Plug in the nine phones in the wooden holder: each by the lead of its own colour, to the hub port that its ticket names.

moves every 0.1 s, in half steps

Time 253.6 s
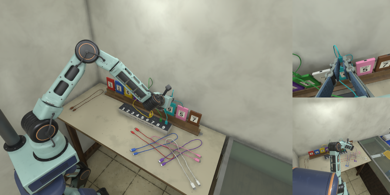C538 R539661461546549574585499447011e440571421

R500518500
hold
hold
hold
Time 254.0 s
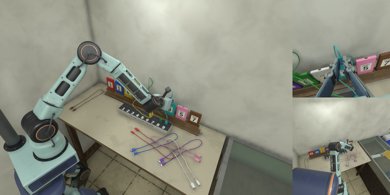C538 R539663461546549574585499447011e441572421

hold
R502506506501500497500
R504512509
R502512506502500499500
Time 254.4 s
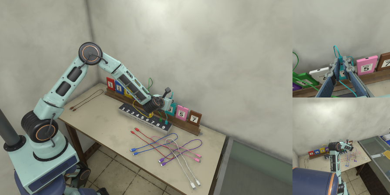C538 R540665462547548574585499448011e442573422

R501510502
R500512500
R500512500
R499510498
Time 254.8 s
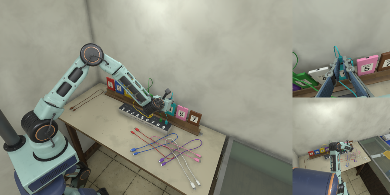C538 R540666462547546575585499448011e443575422

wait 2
R499514498
R499518498
R499526498
R499530498
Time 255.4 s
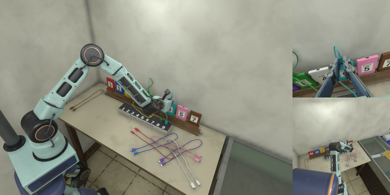C538 R540666462547545576585499448011e444575422

R499534498
R499536498493500505500
hold
R499534498
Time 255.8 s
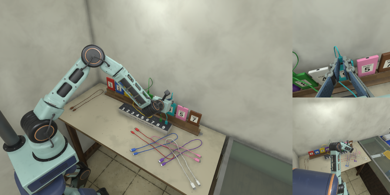C538 R540666462547543577585499448011e445576422

R499526498
R499518498
R500514500e493500509
R500510500
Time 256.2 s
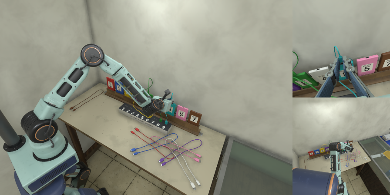C538 R540666462547545576585499448011e444575422

R500510500
hold
hold
R500504500
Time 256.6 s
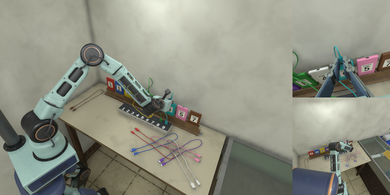C538 R540666462547546575585499448011e443575423

R500498500
R500492500
R500486500
hold
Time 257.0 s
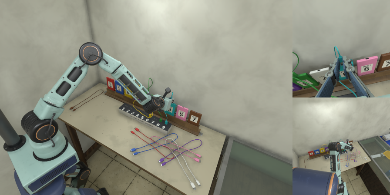C538 R540664462546547575585499448011e442574422

R500496500
hold
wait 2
R501506497
R501510497
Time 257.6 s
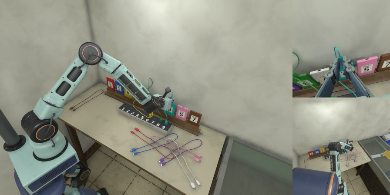C538 R540664462546547575585499448011e442573422

R499510498
R499510498
R499510498
R500512500
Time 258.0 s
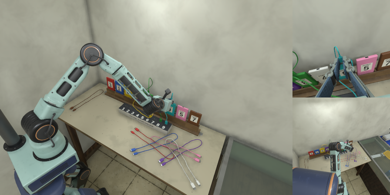C538 R540666462546547575585499448011e443574422

R500512500
hold
hold
R498516501
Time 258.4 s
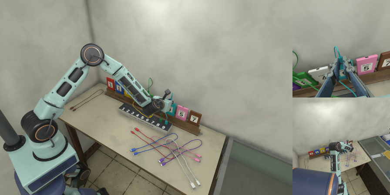C538 R540666462547546575585499448011e444575422

R498520501
R498526501
R498532501
R498534501
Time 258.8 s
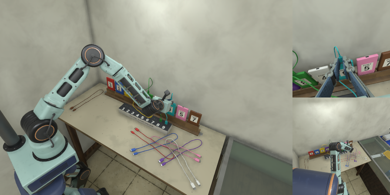C538 R540667462547544576585499448011e444576422

R499532498
hold
R500526500
R500518500493500505500
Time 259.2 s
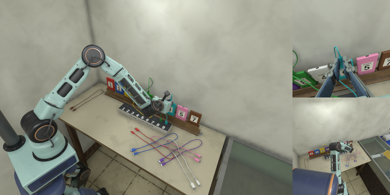C538 R539667462547545576585499448011e445576423

R500508500
R500504500
R501500502
hold
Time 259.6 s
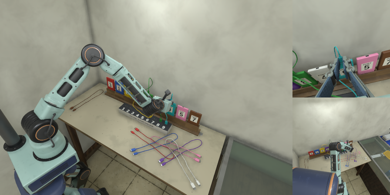C538 R540667462546547575585499448011e444575422

R500500500
hold
hold
R500500500500500500512
hold
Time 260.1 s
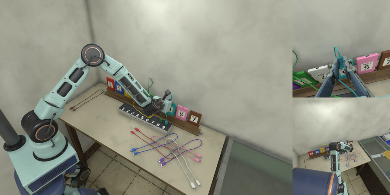C538 R540667462546547575585499448018e444575422

hold
hold
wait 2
Re503494490
Re512482465
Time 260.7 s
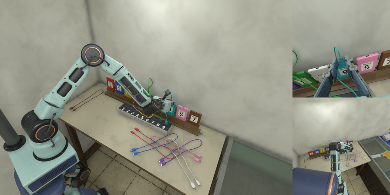C538 R539667462546547575585499448023e444575421

Re516474444
R501498497e519474434
Re518478437
Re518482437
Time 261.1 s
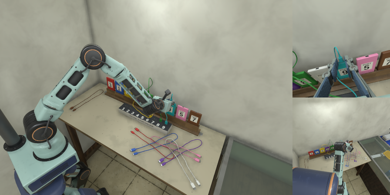C538 R540667462546547575585499448023e448569409

Re517488439
Re517490439
Re517494441
R502498499e517496441
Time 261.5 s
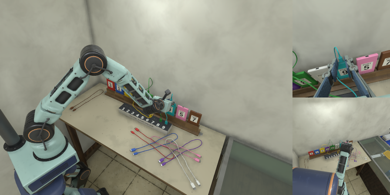C538 R540667462546547575585499448023e452567396

Re517500441
Re517502441
Re517506439
R499500498e517510439
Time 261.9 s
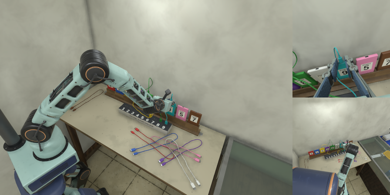C538 R540667462546547575585499448023e456568383

Re517514439
Re517518439
R500500500e517520439
Re518524439
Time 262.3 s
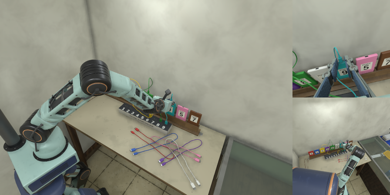C538 R539667462546548575585500448023e459571370

Re518528439
R501500497500500500500e516532442
Re513534447
Re513534452
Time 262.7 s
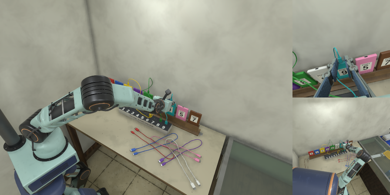C538 R540667462546548575585499448023e463577358

R497498499e511530459
R491494489e499512466
R482486477
R464480469498500501500
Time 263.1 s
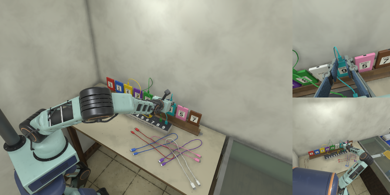C538 R538666459546548575585499448023e462580350

R443478471494500502500
R419484485490500506500
R403494505487500510500
R397504522481502512500
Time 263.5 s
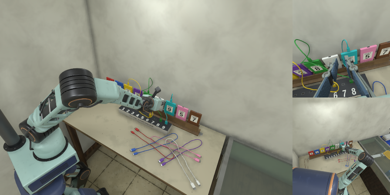C538 R522662455545554571585499447023e450565354

R398508530480502515500
R396510535476502516500
R398512535473502519500
R398510537471502520500
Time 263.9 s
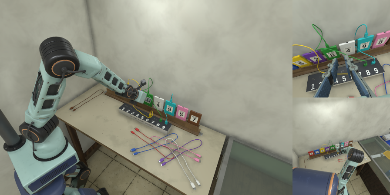C538 R499664462539570559584499446023e434552371

R402510535470502521500
R402508535470502521500
R408508535470504521500
R410510534470504521500
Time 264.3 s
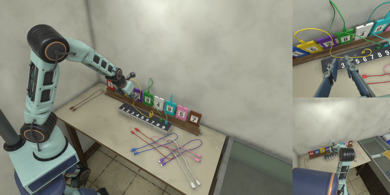C538 R478666469528587541583499444023e424547383

R412510533470502523500
R415510530470502523500
R417510529470504523500
R416510532468504523500
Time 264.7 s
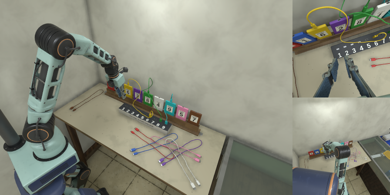C538 R459668475514597519582499442023e426550393

R418512531468502523500
R419512530470502523500e541542563
R419512528472504522500
R417512529471504525500
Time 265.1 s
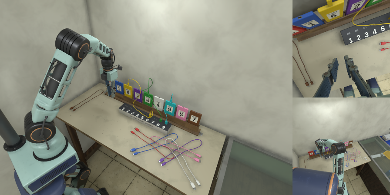C538 R441670482498600496580499440023e434558407

R416514532471504525500
R416514532472502522500
R413514531472502522500
R408516533471504525500
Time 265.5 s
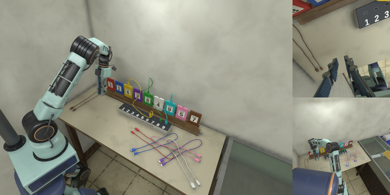C538 R422673488481595474579499439023e436572425

R406518534473504524500
R403518532475502523500e488582578
R401516533475502523500e480586575
R401518533476504520500e470586570
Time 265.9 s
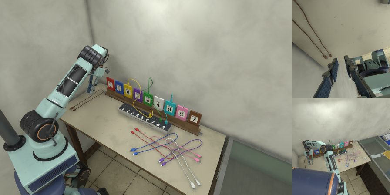C538 R401677495465583456578500438023e433589443

R401524531480504519500
R407538527483502517500
R420552521484502515500
R442564510487502512500
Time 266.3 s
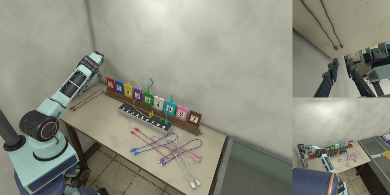C538 R381684501455570445577500436023e423608456

R464568502492502507500
R484560498496502506500
R493544499
R497524499
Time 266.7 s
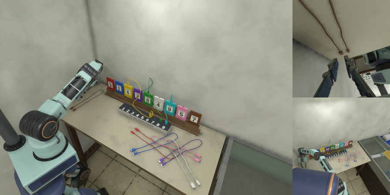C538 R376697500451565442577500436023e420620459

hold
R502500499
hold
R499500498
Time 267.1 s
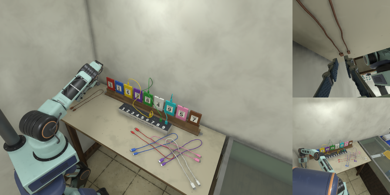C538 R376698500451566442576500436023e421620459

R488506487500496500500
R478512477500492500500
R471518471501488497500
R472524468501486497500
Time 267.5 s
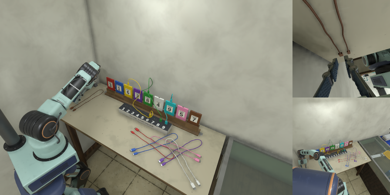C538 R372701496455566440580500440023e420618459

R477526475502490499500
R485528484
R492522490
R496516495e504510500
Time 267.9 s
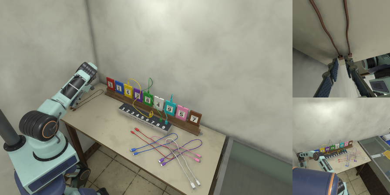C538 R368706492458567438583500443023e419618459

Re504508500
hold
hold
R500500500500500500477
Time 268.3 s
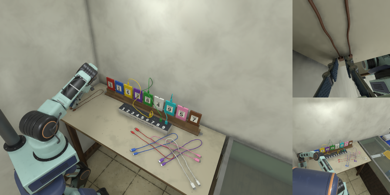C538 R368707491458567438582500443023e419619459

hold
hold
hold
hold
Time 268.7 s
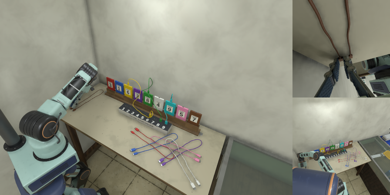C538 R368707491458567438582500443015e419619459

hold
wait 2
R500480500
R502456499
R506432498503500497500
